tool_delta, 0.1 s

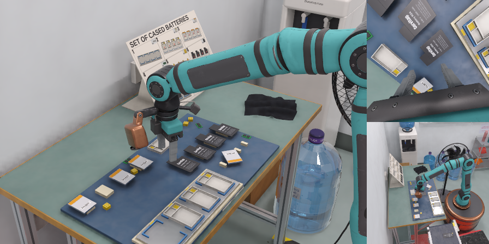R -45 796 1114, 0 100 -1, 47 -1 -88, 63. Camera 863, 0 53 85, 100 0 0

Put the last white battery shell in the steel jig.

R519436502500500466500
